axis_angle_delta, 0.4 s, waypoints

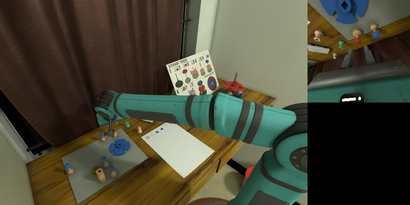R 663 24 97, 47 -26 -84, 47 88 -1, 32. Camera 119 359 617, 52 -64 -56, -79 -61 -4

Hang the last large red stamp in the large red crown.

position: 0.7 -0.2 -3.3; rotation: 0.69 -0.34 0.64 0.4
